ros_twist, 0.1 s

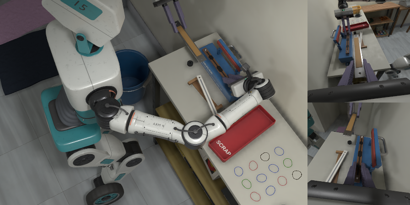R 567 -189 78, -10 70 -71, 99 14 0, 18. L 469 88 127, 10 -76 -64, -99 -13 0, 32. Base. Camera -54 -970 1620, 17 45 -88, 93 -37 -1

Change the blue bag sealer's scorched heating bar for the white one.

right_twist: {linear: {x: 0.000, y: -0.001, z: 0.075}, angular: {x: 0.00, y: 0.00, z: 0.00}}
right_gripper: {position: 0.000}
left_twist: {linear: {x: 0.000, y: 0.000, z: 0.000}, angular: {x: 0.00, y: 0.00, z: 0.00}}
left_gripper: {position: 0.000}
cmd_vel: {linear: {x: 0.000, y: 0.000}, angular: {z: 0.00}}
